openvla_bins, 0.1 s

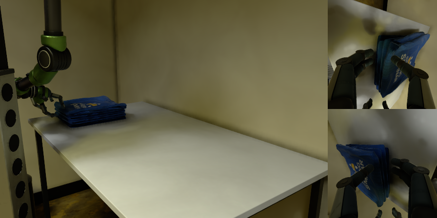R -540 7 1530, 52 66 54, -63 73 -28, 39, tips 0 -28 145, 12 27 146, -12 27 146. L -662 -33 1697, 52 66 54, 63 -73 28, 39, tips 0 28 145, 12 -28 147, -12 -27 146. Base. Camera 475, -1 -97 -24

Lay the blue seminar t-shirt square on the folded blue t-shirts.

127 123 127 125 127 131 78 128 128 128 128 128 128 128 128 128 127 124 127 125 127 132 78 128 128 128 128 128 128 128 128 128 128 128 128
